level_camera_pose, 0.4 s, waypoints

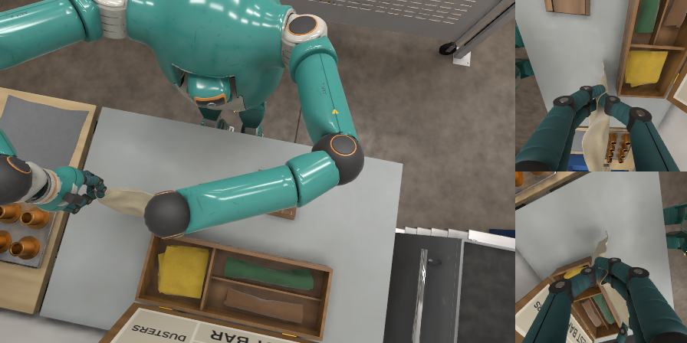R -365 641 58, 0 100 1, 49 -1 87, 0, tips 0 -4 145, 12 -1 144, -12 4 147. L -167 683 13, -13 99 2, -19 0 -98, 0, tips 0 2 144, 12 -2 147, -12 -5 148. Base. Camera 1804, 0 99 17, 100 0 0
R409660265500600501549499587000t500500500i500500500m500500500 L458671253487599502481500402000t500500500i500500500m500500500 B500500500

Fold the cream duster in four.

R410664265500600501528499596000t500524485i500486492m500477488 L461666254497600500481500402000t500476485i500520488m500523487
